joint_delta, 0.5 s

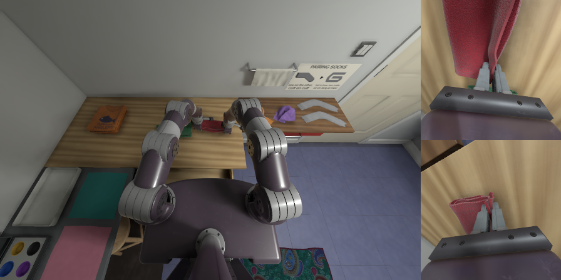R joints -9 65 23 62 -10 19 -62, 560 -118 821, 19 -3 -98, -97 15 -19, 12. L joints -12 77 9 59 -1 25 94, 589 78 820, 17 -3 -98, -97 15 -18, 13. Torso joints 800. Base. Head 0 60. Camera 8 0 1662, 50 0 -87, 0 -100 0

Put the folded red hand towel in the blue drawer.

R501483492507513522486494 L501476500514499512499493 B500500500
